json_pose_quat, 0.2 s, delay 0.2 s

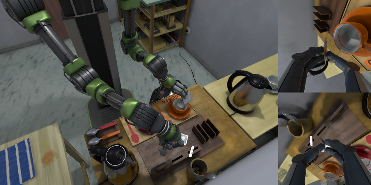R 679 186 170, 12 20 -97, -57 -79 -24, 0, tips 0 -9 145, 12 8 146, -12 8 146. L 443 378 138, 63 60 -49, -55 -11 -83, 3, tips 0 12 145, 12 -10 146, -12 -6 146. Base. Camera 871 -9 865, -58 18 -80, 33 94 -3
{"right": {"position": [0.679, 0.186, 0.170], "rotation": [0.116, -0.946, 0.303, -0.028], "gripper": 0.000, "thumb": [0.000, -0.009, 0.145], "index": [0.012, 0.008, 0.146], "middle": [-0.012, 0.008, 0.146]}, "left": {"position": [0.443, 0.378, 0.138], "rotation": [0.486, -0.733, 0.458, -0.127], "gripper": 0.003, "thumb": [0.000, 0.012, 0.145], "index": [0.012, -0.010, 0.146], "middle": [-0.012, -0.006, 0.146]}, "base": [0.000, 0.000, 0.000]}

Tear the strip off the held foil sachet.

{"right": {"position": [0.707, 0.201, 0.131], "rotation": [0.142, -0.922, 0.357, -0.054], "thumb": [0.000, -0.006, 0.144], "index": [0.012, 0.005, 0.145], "middle": [-0.012, 0.006, 0.145]}, "left": {"position": [0.445, 0.376, 0.135], "rotation": [0.614, -0.541, 0.575, 0.012], "gripper": 0.000, "thumb": [0.000, 0.008, 0.143], "index": [0.012, -0.007, 0.145], "middle": [-0.012, -0.003, 0.144]}}
